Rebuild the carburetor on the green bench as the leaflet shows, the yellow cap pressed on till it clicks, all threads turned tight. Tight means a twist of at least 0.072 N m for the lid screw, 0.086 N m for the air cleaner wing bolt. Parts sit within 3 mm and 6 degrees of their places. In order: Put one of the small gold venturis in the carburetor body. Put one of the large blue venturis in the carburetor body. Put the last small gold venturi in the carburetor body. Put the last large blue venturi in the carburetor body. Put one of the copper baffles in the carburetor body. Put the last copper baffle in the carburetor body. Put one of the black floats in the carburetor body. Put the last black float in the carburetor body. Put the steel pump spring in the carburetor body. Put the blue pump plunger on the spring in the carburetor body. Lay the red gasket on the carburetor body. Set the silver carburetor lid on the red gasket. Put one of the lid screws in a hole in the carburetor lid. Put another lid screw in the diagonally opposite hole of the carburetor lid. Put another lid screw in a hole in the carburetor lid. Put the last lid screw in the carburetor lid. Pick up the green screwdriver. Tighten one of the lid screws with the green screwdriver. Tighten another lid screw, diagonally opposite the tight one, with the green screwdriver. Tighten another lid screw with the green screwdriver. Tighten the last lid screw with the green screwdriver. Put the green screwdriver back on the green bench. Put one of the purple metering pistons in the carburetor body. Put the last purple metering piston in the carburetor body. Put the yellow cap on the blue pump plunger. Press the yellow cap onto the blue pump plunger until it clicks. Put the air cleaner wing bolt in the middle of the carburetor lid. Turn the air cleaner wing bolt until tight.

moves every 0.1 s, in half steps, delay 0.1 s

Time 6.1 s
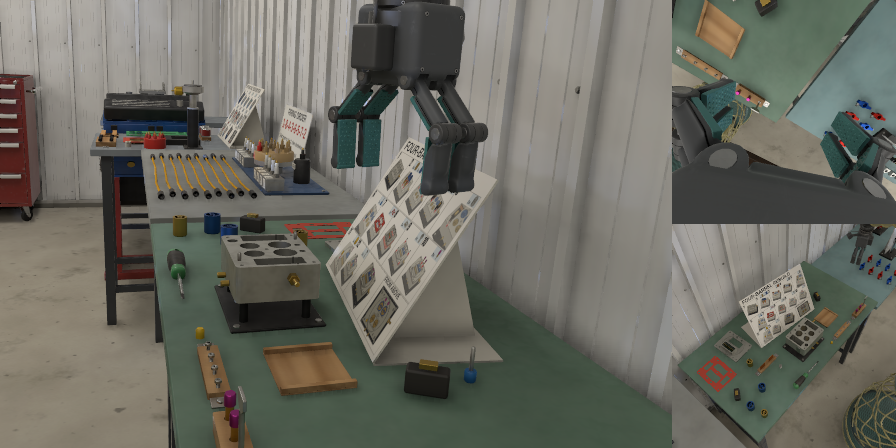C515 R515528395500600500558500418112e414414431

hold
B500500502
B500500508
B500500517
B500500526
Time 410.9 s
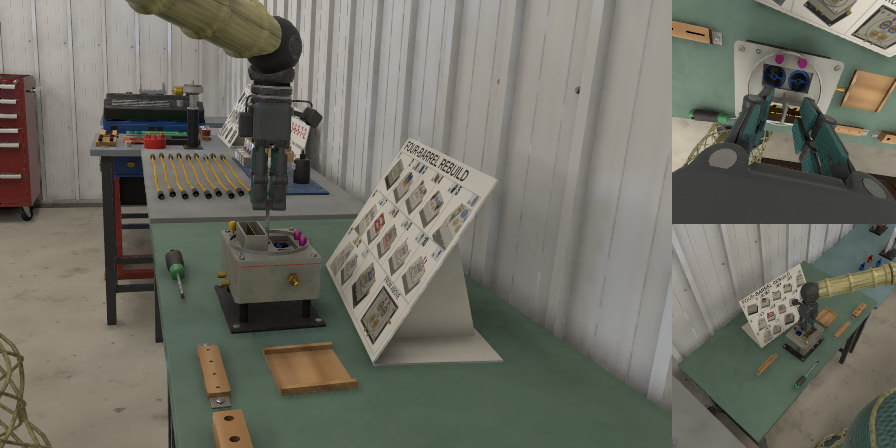C515 R476558504500600500519500402036e413473406

hold
R496472500e495496496
R489444502
R463420504
R433412506500500500534e460448485
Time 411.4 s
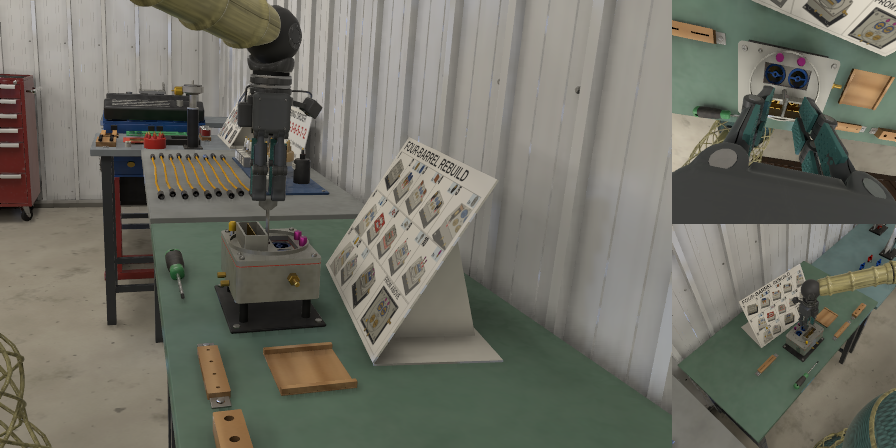C515 R474550504500600500519500402036e409468405

R411416508e456452478
R405434507e457456480
R424470507e472472485
R448502507e487490491
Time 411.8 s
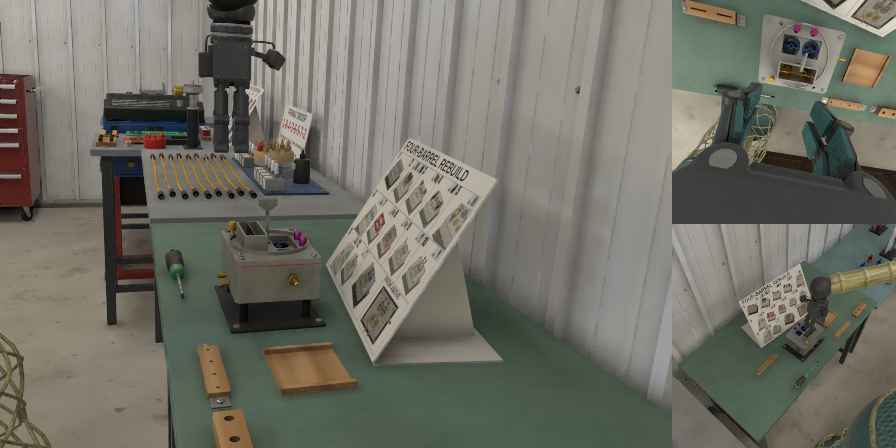C515 R456534506501600500519500402070e400459400

R476512503e498500497
R493506500
hold
hold
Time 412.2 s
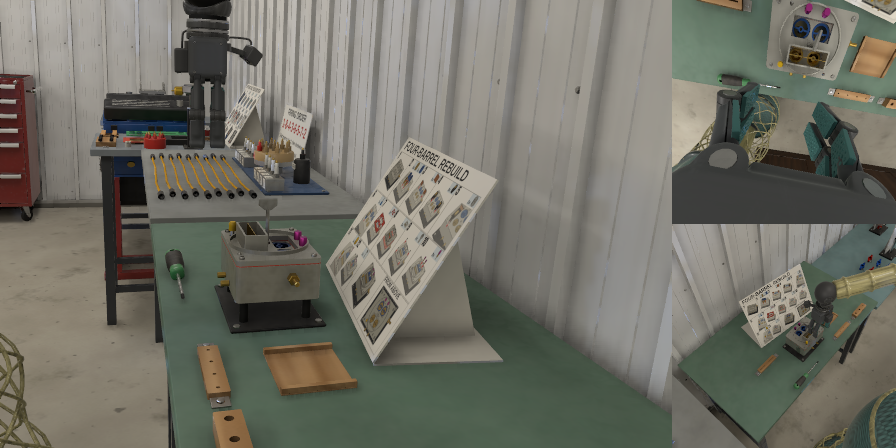C515 R451535506500600500519500402070e400459400

hold
R501500502
R501500502
R501500502
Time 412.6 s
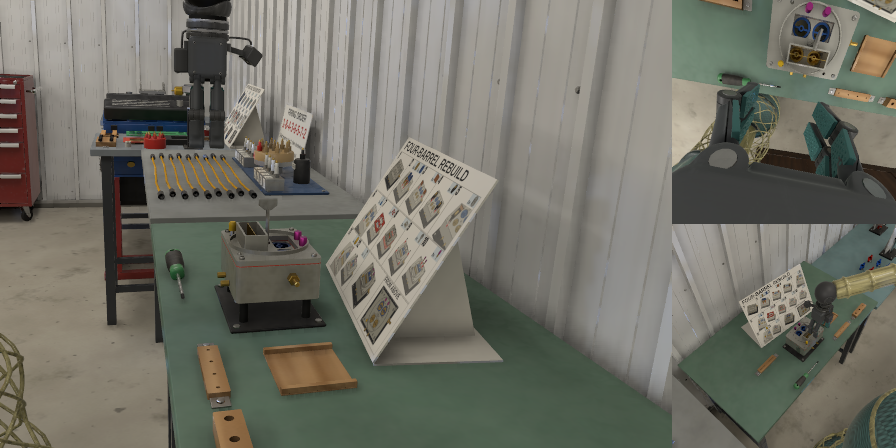C515 R451535506500600500519500402070e400459400

R501500502
hold
hold
hold
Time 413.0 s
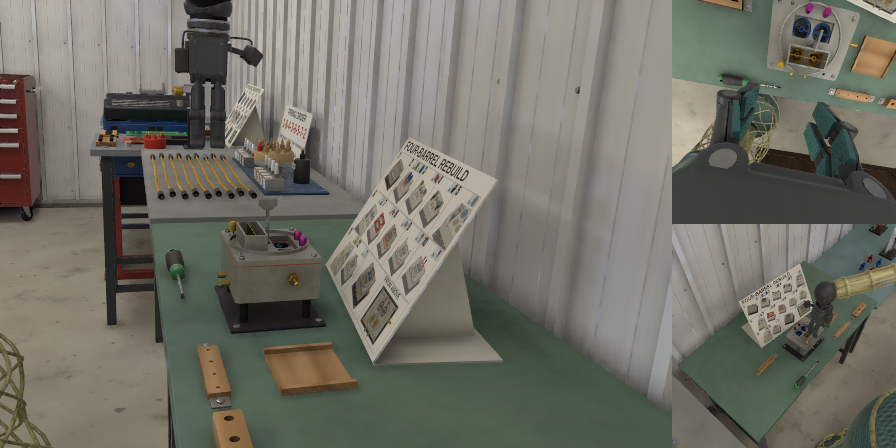C515 R451535506500600500519500402070e400459400

hold
hold
hold
hold
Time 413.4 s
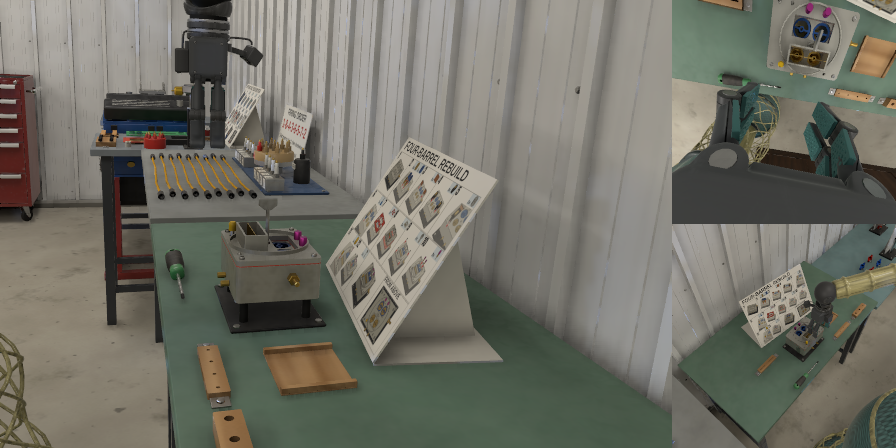C515 R451535506500600500519500402070e400459400

done
